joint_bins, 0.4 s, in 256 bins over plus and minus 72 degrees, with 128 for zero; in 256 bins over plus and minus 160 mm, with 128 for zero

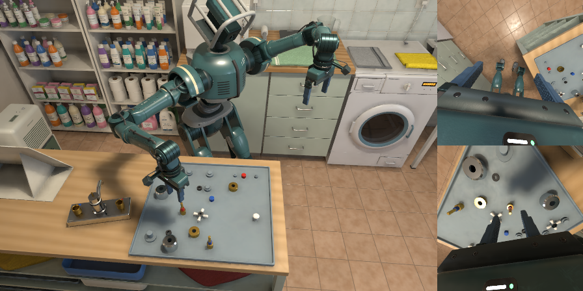R joints 58 85 -47 93 88 -101 88, 384 -523 997, -1 0 -100, -99 -15 1, 45. L joints 122 18 -96 69 -63 105 -127, 494 86 1192, 0 0 -100, 0 -100 0, 110. Torso joints 381. Base. Camera 995 -834 1837, -56 48 -68, 66 75 -2

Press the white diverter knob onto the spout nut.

140 100 122 120 115 121 96 104 128 128 128 128 128 128 128 255 129 128 128 128
